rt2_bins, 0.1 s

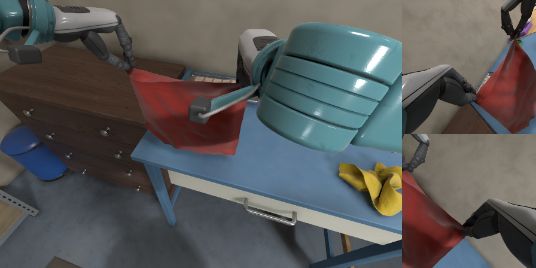R 488 39 1075, 48 12 -87, 84 22 50, 0, tips 12 41 125, 20 50 126, 4 50 126. L 490 279 1073, 34 -16 -93, -84 39 -38, 0, tips 15 -39 125, 20 -52 126, 4 -47 125. Base. Head 17 49. Camera 181 23 1270, 63 20 -75, 30 -96 0

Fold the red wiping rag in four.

0 128 128 128 128 128 128 255 128 128 128 128 128 128 128 128 128 128 128 128 128 128 128 255 128 128 128 128 128 128 128 128 128 128 128 128 128 128
